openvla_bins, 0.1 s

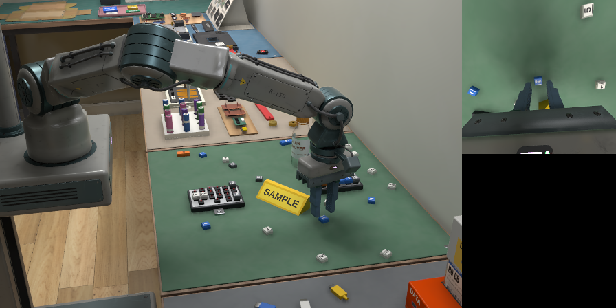R 192 113 1176, 1 90 44, -89 21 -41, 27. Base. Camera 652, -2 -90 -44

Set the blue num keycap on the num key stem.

129 128 128 128 128 128 62 128 128 128
